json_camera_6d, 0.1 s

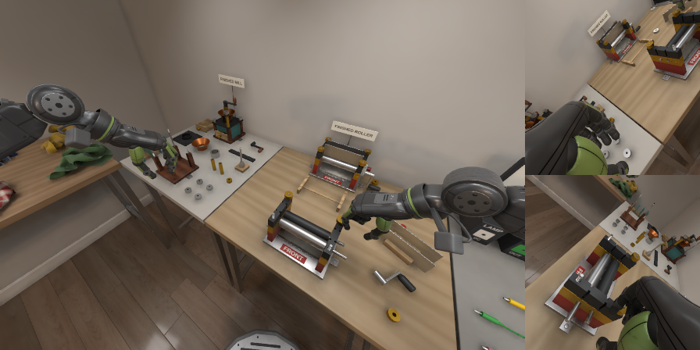R 238 139 455, 0 74 67, -83 -38 42, 19, tips 15 23 124, 15 70 125, 7 44 72, -9 40 64, -21 39 58. L -272 -11 488, 0 74 67, -81 39 -43, 30, tips 15 -24 125, 21 -69 126, 4 -69 126, -13 -69 122, -27 -71 109. Base. Camera 551, 0 -74 -67
{"right": {"position": [0.238, 0.139, 0.455], "rotation": [-0.563, 0.559, -0.609, -0.827, -0.377, 0.418], "gripper": 0.019, "thumb": [0.015, 0.023, 0.124], "index": [0.015, 0.070, 0.125], "middle": [0.007, 0.044, 0.072], "ring": [-0.009, 0.040, 0.064], "little": [-0.021, 0.039, 0.058]}, "left": {"position": [-0.272, -0.011, 0.488], "rotation": [0.580, 0.543, -0.607, -0.815, 0.388, -0.431], "gripper": 0.030, "thumb": [0.015, -0.024, 0.125], "index": [0.021, -0.069, 0.126], "middle": [0.004, -0.069, 0.126], "ring": [-0.013, -0.069, 0.122], "little": [-0.027, -0.071, 0.109]}, "base": [0.000, 0.000, 0.000]}

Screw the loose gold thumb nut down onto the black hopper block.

{"right": {"position": [0.221, 0.132, 0.462], "rotation": [-0.563, 0.559, -0.609, -0.826, -0.379, 0.417], "gripper": 0.025, "thumb": [0.015, 0.018, 0.124], "index": [0.015, 0.076, 0.125], "middle": [0.007, 0.044, 0.074], "ring": [-0.009, 0.040, 0.066], "little": [-0.021, 0.039, 0.059]}, "left": {"position": [-0.271, -0.011, 0.488], "rotation": [0.580, 0.544, -0.607, -0.815, 0.389, -0.430], "gripper": 0.030, "thumb": [0.015, -0.024, 0.125], "index": [0.021, -0.070, 0.126], "middle": [0.004, -0.069, 0.126], "ring": [-0.013, -0.069, 0.122], "little": [-0.027, -0.071, 0.109]}, "base": [0.000, 0.000, 0.000]}
